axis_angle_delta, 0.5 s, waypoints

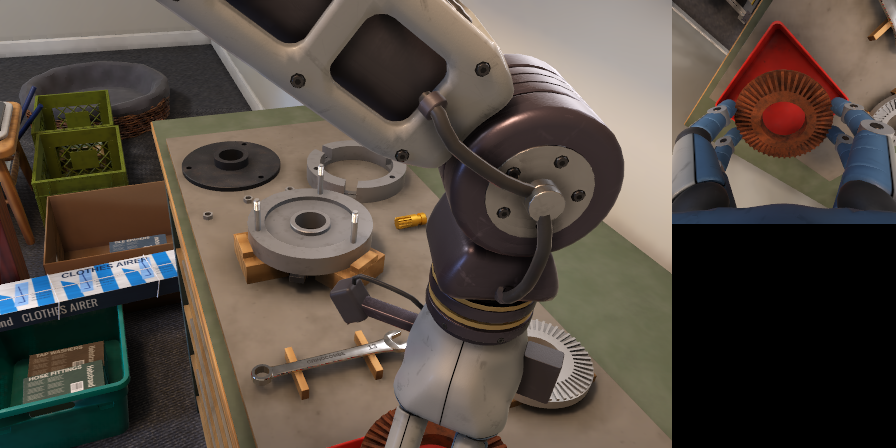R 790 -172 107, -1 1 -100, 72 70 0, 103, tips 19 -60 148, 18 59 147, -18 60 147, -18 -60 147. Base. Camera 617 -377 483, 31 77 -56, 94 -35 4

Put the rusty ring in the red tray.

position: -0.1 -0.7 -2.3; rotation: -0.28 -0.08 0.96 0.9; gripper: 8.8; thumb: -0.1 2.4 0.1; index: 0.0 -3.9 -0.1; middle: 0.0 -3.9 -0.1; ring: 0.0 4.2 -0.1
